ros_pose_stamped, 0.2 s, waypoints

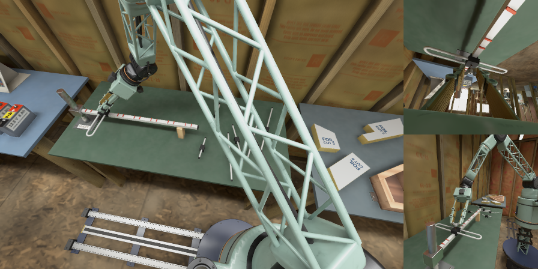R 536 809 170, -20 74 -64, -96 -27 0, 38. Base. Camera 49 223 799, 54 10 -84, 18 -98 0
pose: {position: {x: 0.5361, y: 0.8085, z: 0.1696}, orientation: {x: -0.722, y: 0.548, z: 0.335, w: 0.257}}
gripper: {position: 0.0382}
base: {forward: 0.0000, left: 0.0000, turn_left: 0.000}

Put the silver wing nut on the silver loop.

pose: {position: {x: 0.5359, y: 0.8089, z: 0.1639}, orientation: {x: -0.721, y: 0.547, z: 0.338, w: 0.260}}
gripper: {position: 0.0285}
